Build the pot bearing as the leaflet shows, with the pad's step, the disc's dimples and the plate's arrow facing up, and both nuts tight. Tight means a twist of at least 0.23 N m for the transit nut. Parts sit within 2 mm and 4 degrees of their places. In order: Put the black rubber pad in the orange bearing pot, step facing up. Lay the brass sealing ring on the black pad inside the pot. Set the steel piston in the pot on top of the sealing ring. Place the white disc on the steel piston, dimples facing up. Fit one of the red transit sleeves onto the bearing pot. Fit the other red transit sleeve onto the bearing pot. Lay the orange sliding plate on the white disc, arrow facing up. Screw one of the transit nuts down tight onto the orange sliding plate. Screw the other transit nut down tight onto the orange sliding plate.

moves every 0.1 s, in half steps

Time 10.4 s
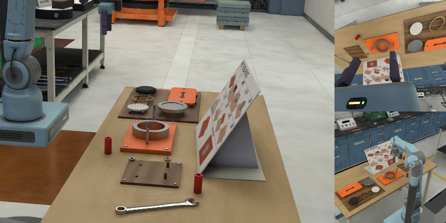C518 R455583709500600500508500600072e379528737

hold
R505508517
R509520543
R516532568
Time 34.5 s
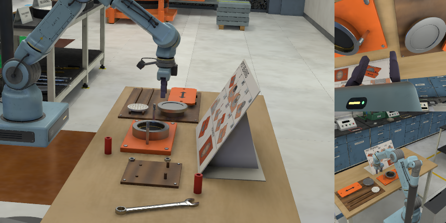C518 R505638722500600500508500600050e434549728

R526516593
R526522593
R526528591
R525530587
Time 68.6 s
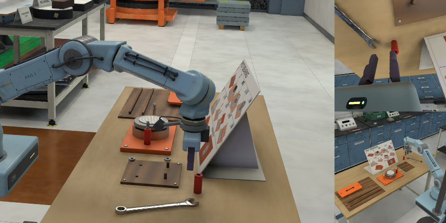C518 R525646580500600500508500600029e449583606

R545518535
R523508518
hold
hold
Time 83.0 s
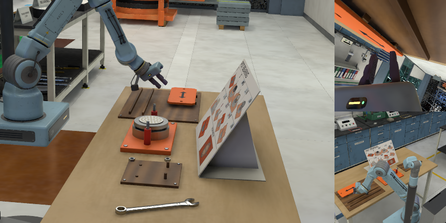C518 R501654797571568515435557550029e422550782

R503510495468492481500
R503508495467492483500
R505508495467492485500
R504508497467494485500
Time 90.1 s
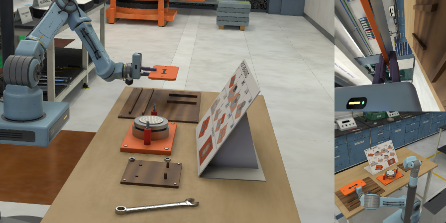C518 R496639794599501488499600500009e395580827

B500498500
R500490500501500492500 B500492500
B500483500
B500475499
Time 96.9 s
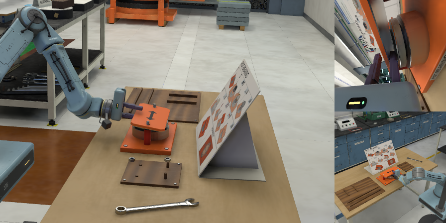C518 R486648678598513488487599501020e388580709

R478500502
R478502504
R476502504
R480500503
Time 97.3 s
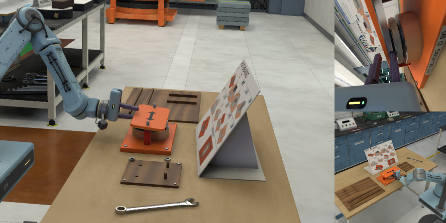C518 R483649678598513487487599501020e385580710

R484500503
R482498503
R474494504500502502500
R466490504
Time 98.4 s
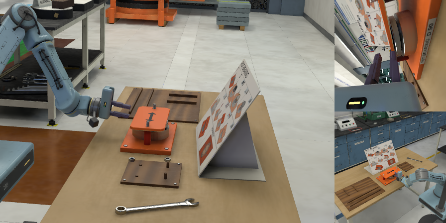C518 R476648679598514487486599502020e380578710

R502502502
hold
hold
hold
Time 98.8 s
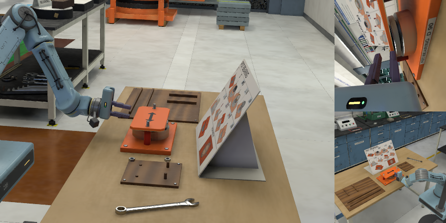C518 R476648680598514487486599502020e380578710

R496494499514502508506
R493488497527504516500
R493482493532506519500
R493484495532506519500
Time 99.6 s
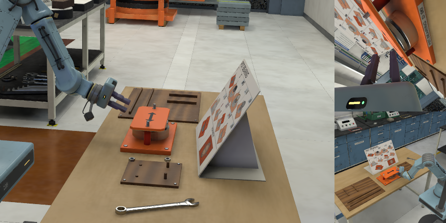C518 R474642676590543491465583544026e384553688

R498488476530508519500
R500488474530510521500
R503490467528510522500
R504494465528510522500
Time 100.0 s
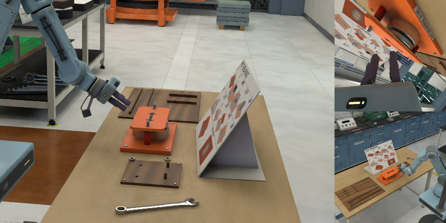C518 R474640670582558496457565563026e387543672

R505496461526512524500
R505498457524514524500
R505500457524514524500
R508504452523516527500
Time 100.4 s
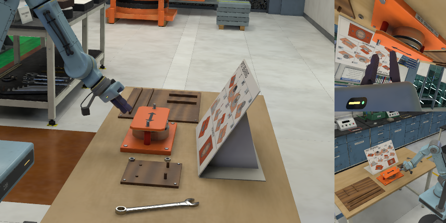C518 R475639662571570500455546577026e391538657

R509506448519516527500
R509508448517516528500
R511510443517518530500
R511512443513518530500
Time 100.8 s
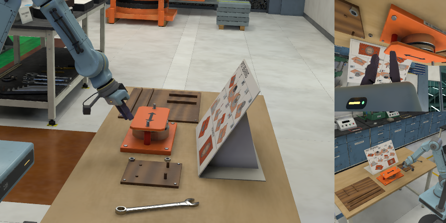C518 R477641649552585502459523589026e397536646

R511516443509518531500
R509518448507518531500
R511520447508518533500
R511524447506516534500
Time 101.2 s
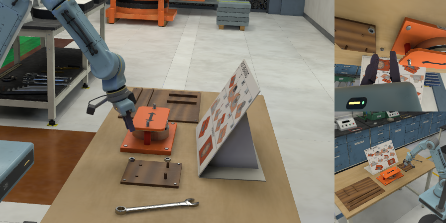C518 R479645639533594502467510594026e405539643

R508528450501516532500
R507530456501516532500
R504536465500514535500e561542514
R502538473499510533500e560544516
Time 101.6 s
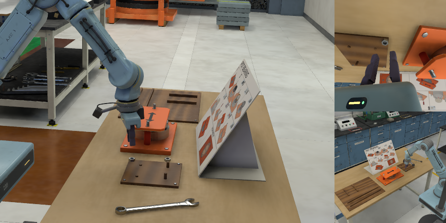C518 R481651629509600501477501597026e418547645

R500524490499506518500
R501508496499502506500
hold
R500500500
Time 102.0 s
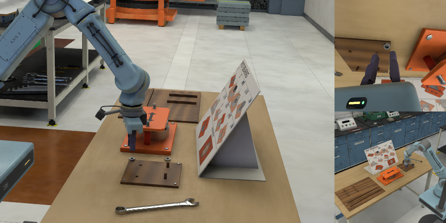C518 R481654627500600500479500598026e423550646

R500504500
R500522502500502500500
R503540504
R502542502500502500500
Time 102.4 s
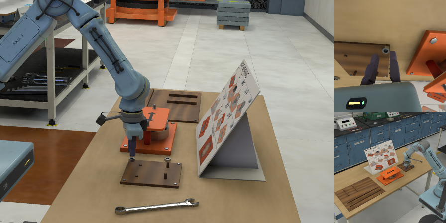C518 R481660628500600500480500598026e425552646

R502532500
R500522498
R500516498
hold
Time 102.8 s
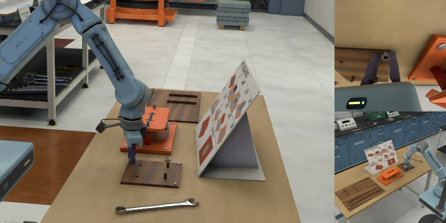C518 R481664628500600500481500598026e429555646

hold
hold
R502500500500500500474
hold
hold
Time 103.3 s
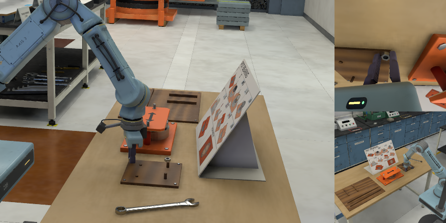C518 R481665627500600500480500598017e429555646

hold
hold
hold
hold
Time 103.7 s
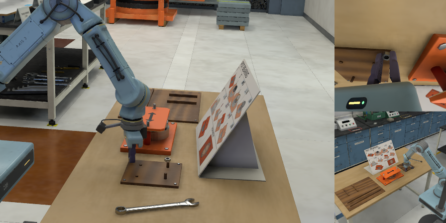C518 R481665627500600500481500598016e429555646

hold
R501484508500476500500
R505466517500450500500
R509456529500430500500
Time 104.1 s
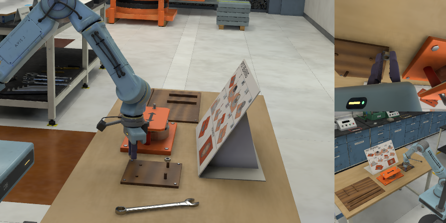C518 R482661629500600500463500593016e427553645

R512458533500416502500
R514458536500410502500e483482485
R514458536500412500500e484486487
R515458538502410500500e485486484
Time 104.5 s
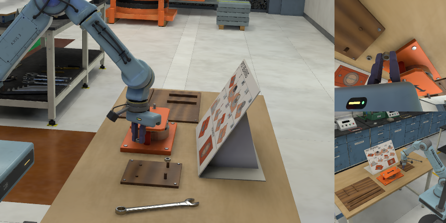C518 R485652637500600500414500551016e423549641

R513460538502410500500
R515462538500412500500
R515462540500410500500
R515464540500410500500
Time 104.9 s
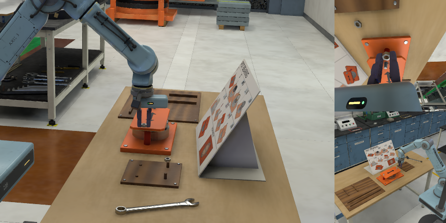C518 R488643645500600500401500484016e421547638

R515466540500412500500
R513476538500418502500
R512490533500428502500e510508500
R507498519500458500500
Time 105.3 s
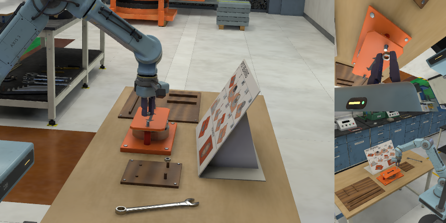C518 R490638653500600500425500433016e422548636

R503500508500486500500
hold
R500500500
R498502500
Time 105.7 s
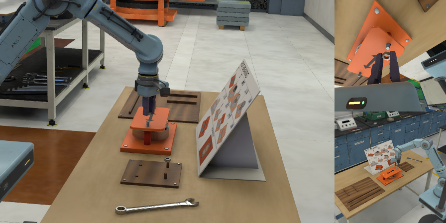C518 R491638654500600500434500425016e423548636

R498514498
R499526496
R499524496
R500518498
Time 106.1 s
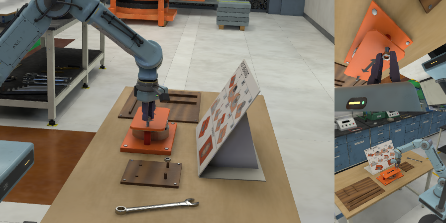C518 R491642654499600500434499425016e424549636

R500514500
R500512500
hold
hold
hold
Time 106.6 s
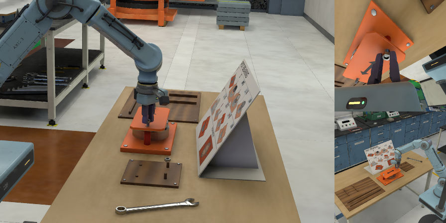C518 R491644654500600500434500425016e425550637

R500504500
R500510500
R500512500
R500508500500508500500
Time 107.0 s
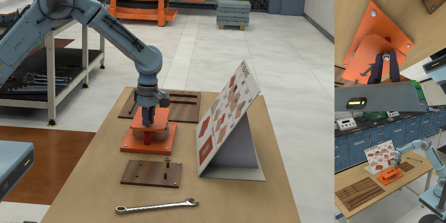C518 R491646654500600500434500425016e426551637

R496504503500548498500
R495504505500592498500
R495504507500610500500
R497504509500616500500e491504544
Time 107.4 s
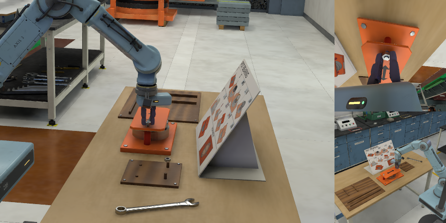C518 R490646655500600500401500483016e424550641

R499504508500616500500e490506548
R501504508500616500500
R503502508500616498500
R505502507500616498500
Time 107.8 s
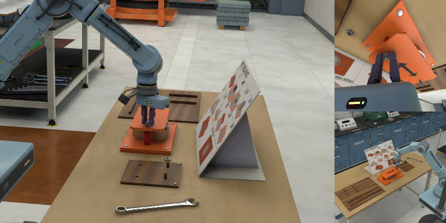C518 R491646656500600500424500565016e422552651

R505502505500614498500
R507502505500614498500e496516547
R509502503500616498500
R508502501500616498500
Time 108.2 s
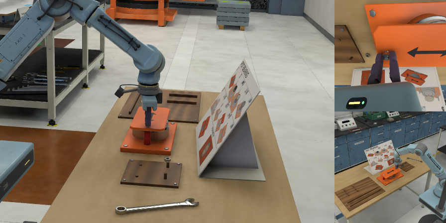C518 R492646657500600500500500600016e422555660

R508502499500616498500e498524549
R508502497500616498500e499528551
R506500497500614498500e500530547
R505500495500614498500
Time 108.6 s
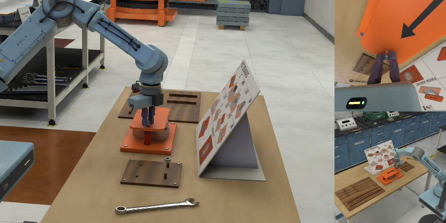C518 R494646656500600500577501563016e422561670

R503500493502614498500
R501500494502614498500e500536547
R499500492500614498500
R497500492500614498500
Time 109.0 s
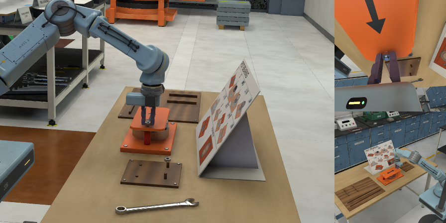C518 R494646655499600500598501482016e422569680

R495500493500616498500
R493500495500616498500e500550547
R491500495499614496500
R491500497499606496500
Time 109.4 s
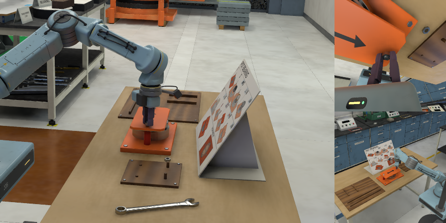C518 R493647653500600500549500413016e422579689

R492500499500564498500
R494500501500522500500
R496500503
hold
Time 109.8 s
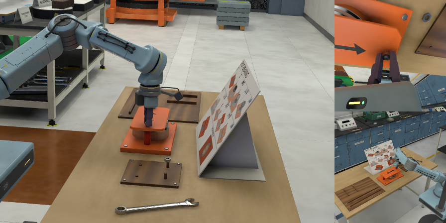C518 R493647653500600500532500405016e422583692

R496500503500498500511
R498498500500496500500
R500498498500484500500
R506498499500446502500
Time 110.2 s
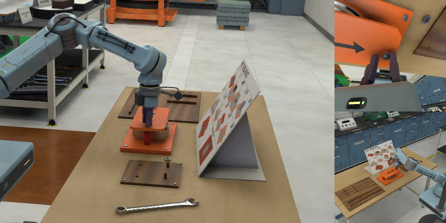C518 R493646653500600500542500409027e422582691

R511500502500408502500e503464469
R509500507500392500500
R506500509498390500500
R506498509498390502500
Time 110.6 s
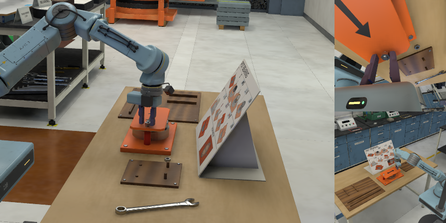C518 R495646654500600500595500468027e422573684

R504500511500390502500
R500500512500390502500
R496500511498390502500e498468464
R496500511498388500500e496470466
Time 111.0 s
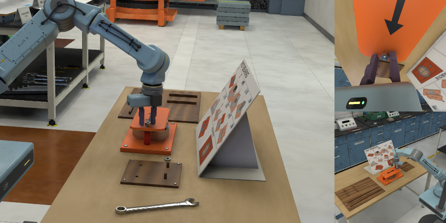C518 R495646657500600500587500550027e422564674

R493500509500390500500e498470462
R491500506500390502500e497470458
R490500504498390502500e499474460
R489500504498390500500e497474460
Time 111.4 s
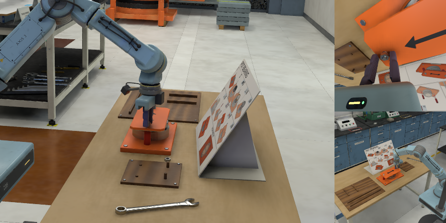C518 R493646658500600500520500598027e422558666

R488500502500392500500e497476458
R487500498500390502500e501480457
R489500496500390502500
R491500493500390500500
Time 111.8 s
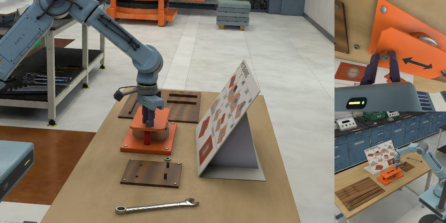C518 R490646658500600500440500580027e422553656

R490500491500390500500
R494500489500392500500
R496500489500392500500e504492463
R498500488500390500500
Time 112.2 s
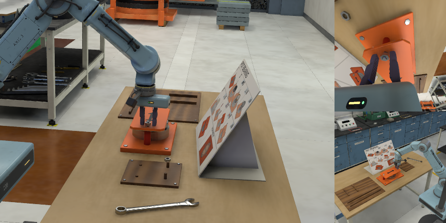C518 R489646655500600500400500508027e423550647

R498500488500390500500
R504500487500390500500
R507500491500394500500
R508500497500422500500
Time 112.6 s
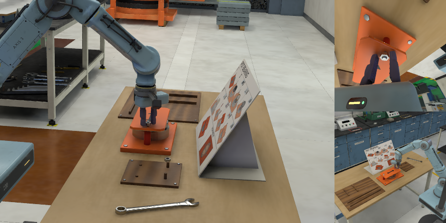C518 R490646653500600500424500435027e425550638

R506502501500454500500
R504502501500480500500
hold
hold
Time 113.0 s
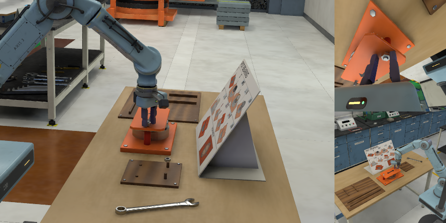C518 R491646654500600500434500425027e426551636

R500500502500506500473
R500500502500518500500
R499500504500556500500e495498527
R497498507500594500500
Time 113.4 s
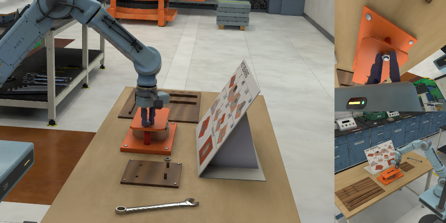C518 R490646654500600500415500448016e425550638

R497498507500612500500
R497498509500612500500
R499498508500612500500
R501498508500612500500e491508544
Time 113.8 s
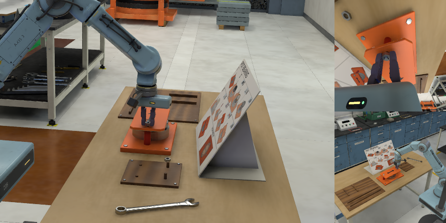C518 R490647656500600500405500531016e424551646

R503498508500614500500e492510548
R503498506500612498500
R505498505500612498500
R507498503500614500500
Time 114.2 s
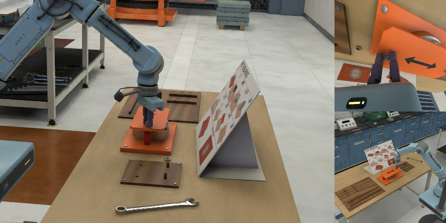C518 R491647657500600500462500593016e422553656

R507498503500612500500
R506498501500610498500e496520547
R506496499500610498500
R506496497500612498500
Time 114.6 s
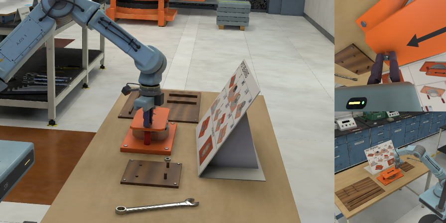C518 R493647657500600500546500589016e422558666

R505496495500612498500
R503496495500612498500e498532547
R501496494500612498500
R501496494502610498500
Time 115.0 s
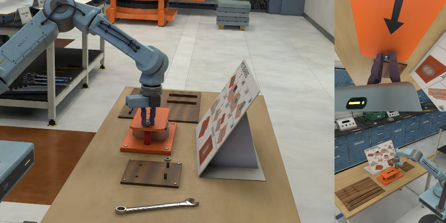C518 R494647656500600500597500523016e422565676

R499496494502614498500
R497496494502612498500e500542545
R495496495502614498500
R493496495500612498500
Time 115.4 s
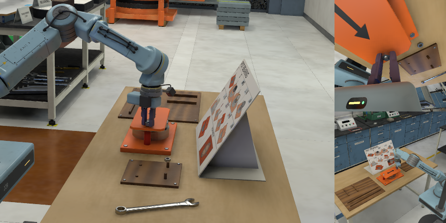C518 R494647654500600500580500441016e422574685

R491496497500610498500
R491496497502604498500
R494496501502566498500
hold
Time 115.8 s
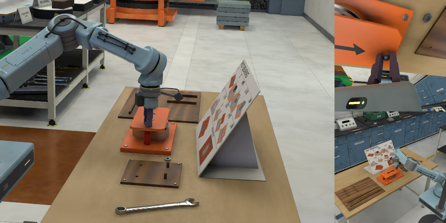C518 R493647653500600500532500405016e422582691

R496496503500502500500
hold
hold
R498496500500494500511
R500496498500484500500e501496496
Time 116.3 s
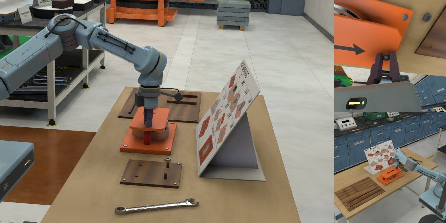C518 R493647653500600500533500406017e422583692

R504496499500446500500
R509498503500408502500
R509500505500390502500
R507502507498388502500
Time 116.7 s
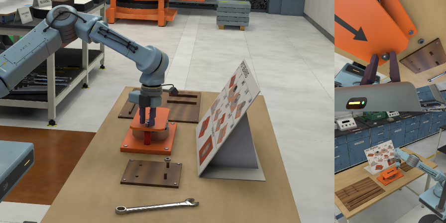C518 R495647654500600500585500448027e422575685

R506500509498390502500e500462464
R504500511500388502500e500462464
R500500510500390502500e500462462
R498500511500388500500e497464460
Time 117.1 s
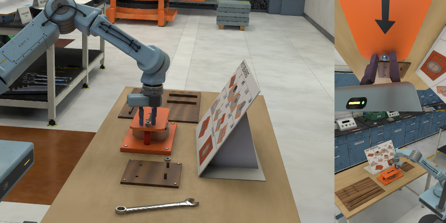C518 R495647656500600500598500521027e422566677

R494500511500392500500
R491500510498392502500
R491500506498390502500
R491500506500390500500
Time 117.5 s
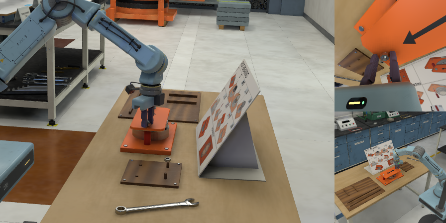C518 R493647658500600500540500592027e422559668

R490500504500392500500
R488500500498392500500e498480464
R489500498498390500500e498482466
R489500496500390502500e501482459
